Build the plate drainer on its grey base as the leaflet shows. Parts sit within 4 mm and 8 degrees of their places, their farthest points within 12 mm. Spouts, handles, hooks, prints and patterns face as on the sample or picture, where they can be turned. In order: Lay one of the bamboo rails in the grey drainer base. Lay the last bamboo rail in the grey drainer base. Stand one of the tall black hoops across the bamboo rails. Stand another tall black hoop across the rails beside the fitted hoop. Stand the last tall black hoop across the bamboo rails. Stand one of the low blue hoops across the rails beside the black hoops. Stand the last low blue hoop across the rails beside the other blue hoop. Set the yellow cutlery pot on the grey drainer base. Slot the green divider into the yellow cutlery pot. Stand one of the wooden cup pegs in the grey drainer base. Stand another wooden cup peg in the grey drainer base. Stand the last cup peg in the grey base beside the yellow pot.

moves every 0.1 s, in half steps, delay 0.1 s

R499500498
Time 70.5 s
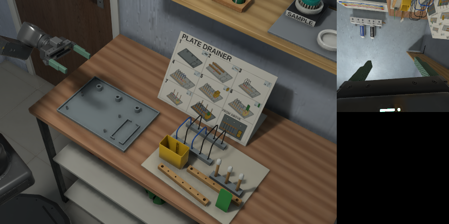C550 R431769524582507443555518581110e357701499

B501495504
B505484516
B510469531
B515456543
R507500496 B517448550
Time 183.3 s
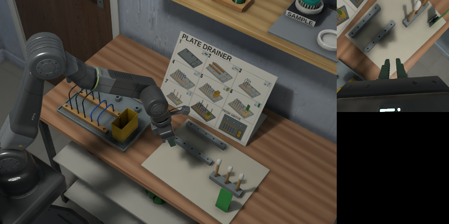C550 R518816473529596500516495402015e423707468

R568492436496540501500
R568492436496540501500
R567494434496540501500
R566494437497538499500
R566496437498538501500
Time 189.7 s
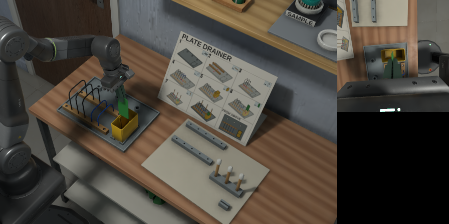C550 R470805514521597486444500417001e396699476

hold
hold
R500500500
R500504500
R500508500499502498500
R499508498
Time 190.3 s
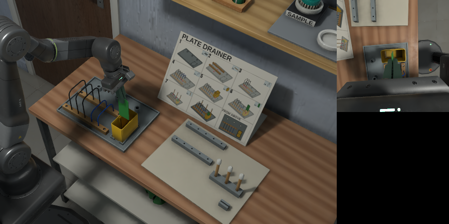C550 R470807514520597486444500417001e396700476

R500508500
R500508500
R500510500
R499508498
R499508498
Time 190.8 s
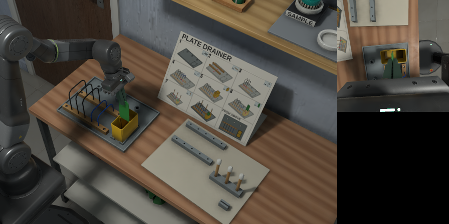C550 R470809515521597485443500418001e397700478

R499508498
R500506500
hold
hold
hold
R497510499
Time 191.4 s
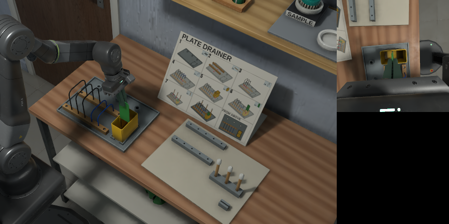C550 R470811515521597485443500418001e398701479

R497522499
R499534498
R499540498
R499544498
R497544499
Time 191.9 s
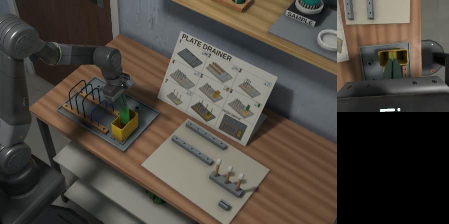C550 R470818515521597485443500418001e401702482

R499544498
R499542498
R499532498
R497520499
R497508499
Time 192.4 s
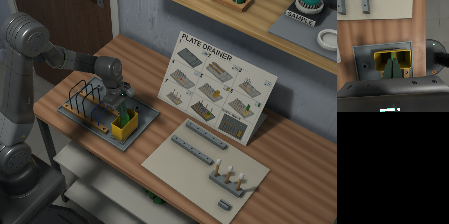C550 R470829515521597485443500418001e406705488

R499502498
hold
hold
R499502498500500500513
hold
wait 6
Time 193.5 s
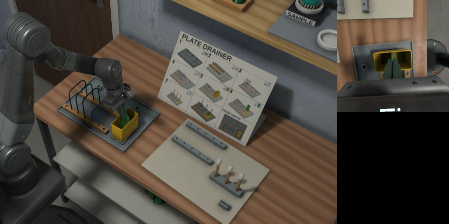C550 R470830515521597486443500418001e407706488

hold
hold
R497484499
R499472498
R499460498
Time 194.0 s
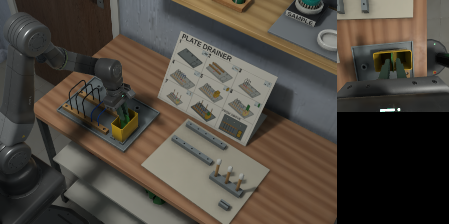C550 R470829515521597485443500418014e406705488

R505456497
R523462484
R545474470499498498500
R569486456499492498500
R587494447499486498500
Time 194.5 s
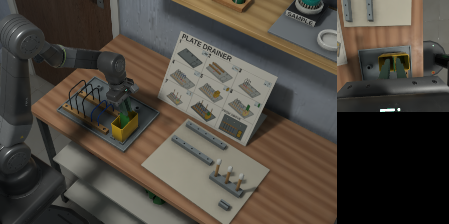C550 R475820512521597486444500417014e405703483

R595496441498482497500
R595496441498482494500
R594496442498482494500
R594494442498480497515
R594492442498480497500
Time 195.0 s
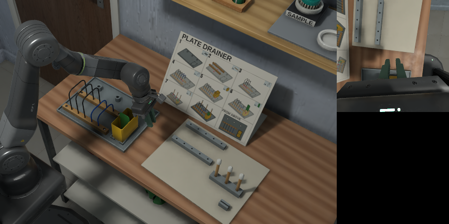C550 R500819497526596488457500410014e417706479

R592492443499480496500
R592490443498482494500
R592486443498482494500
R592484443499480496500
R591484442499480496500
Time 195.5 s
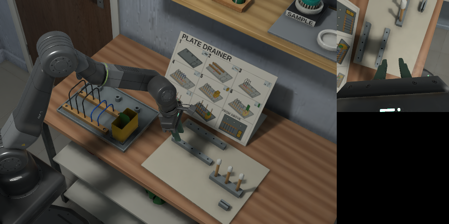C550 R526817482530595492473500404029e431712474

R592484443499482496500
R589484446499482496500
R584486449499486496500
R573490454498490497500
R554500466499494498500
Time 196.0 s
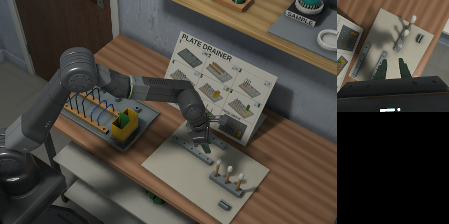C550 R550813467534594497490501401029e445721468

R537508476
R516516487
R502516496
R497510499
hold
